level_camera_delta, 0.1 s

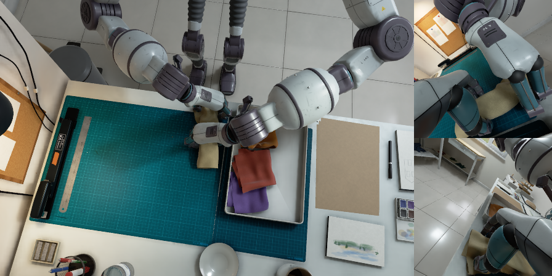R 17 1014 412, -1 100 0, 99 1 -14, 57, tips 22 20 154, 30 96 155, 6 98 154. L 12 1012 295, 3 100 -1, 100 -3 -5, 59, tips 22 -18 153, 30 -97 155, 6 -99 155. Base. Camera 1038, 1 96 29, 100 -1 0

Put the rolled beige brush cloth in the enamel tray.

R500500500500500500496t500502500i500498500m500497500 L500500500500500500497t500498500i500501500m500501500 B500500500
